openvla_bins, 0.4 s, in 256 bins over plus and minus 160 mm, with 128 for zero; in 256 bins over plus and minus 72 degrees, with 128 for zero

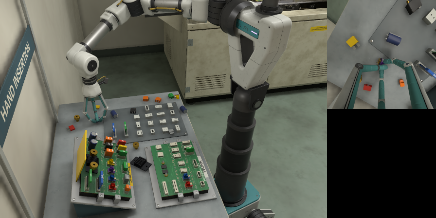R -304 46 1378, 1 79 61, 33 58 -75, 14, tips 0 15 189, 11 6 200, -11 6 200. Base. Camera 892, -1 -79 -61

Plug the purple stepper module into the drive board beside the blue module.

128 124 125 128 128 128 0 128 128 128 128 128 128 128 128 128 128 128 128
